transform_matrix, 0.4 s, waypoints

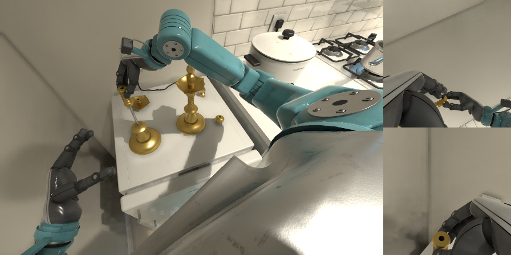R 494 -147 268, 8 56 -82, 99 -17 -2, 19, tips 15 29 124, 23 62 126, 6 62 125. L 347 -6 278, 0 -94 35, -100 0 0, 96, tips 15 12 123, 21 -106 124, 4 -106 125. Base. Head -43 53. Camera 104 -50 562, 44 -40 -80, -68 -74 0
right matrix: 0.150 0.985 0.082 0.494 0.810 -0.170 0.561 -0.147 0.567 -0.018 -0.824 0.268; gripper: 0.019; thumb: 0.015 0.029 0.124; index: 0.023 0.062 0.126; middle: 0.006 0.062 0.125
left matrix: 0.004 -1.000 -0.001 0.347 0.346 0.002 -0.938 -0.006 0.938 0.003 0.346 0.278; gripper: 0.096; thumb: 0.015 0.012 0.123; index: 0.021 -0.106 0.124; middle: 0.004 -0.106 0.125
base: 0.000 0.000 0.000
head: -0.743 0.929

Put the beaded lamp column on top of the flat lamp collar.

right matrix: 0.150 0.985 0.082 0.494 0.810 -0.170 0.562 -0.147 0.567 -0.018 -0.823 0.205; gripper: 0.004; thumb: 0.016 0.045 0.119; index: 0.023 0.054 0.123; middle: 0.006 0.056 0.122
head: -0.741 0.928
